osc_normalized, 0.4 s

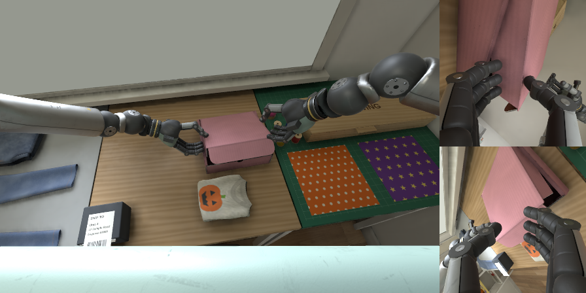R 507 -155 225, 33 47 -82, -47 -67 -58, 32, tips 0 -26 145, 23 24 146, 0 24 147, -23 24 146. L 524 64 117, -1 -91 -42, 42 -39 82, 32, tips 0 26 145, 23 -24 147, 0 -24 146, -23 -24 147. Base. Head 0 57. Camera 124 -1 703, 54 0 -84, 0 -100 0

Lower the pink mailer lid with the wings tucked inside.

[0.056, 0.138, -0.002, -0.003, 0.009, 0.042, 0.49, 0.000, 0.000, 0.000, 0.000, 0.000, 0.000, 0.000, 0.000, 0.000, 0.000, 0.000, 0.000, 0.015, 0.140, -0.001, 0.001, 0.002, 0.043, 0.51, 0.000, 0.000, 0.000, 0.000, 0.000, 0.000, 0.000, 0.000, 0.000, 0.000, 0.000, 0.000, -0.033, -0.052, -0.051, 0.000, 0.000]
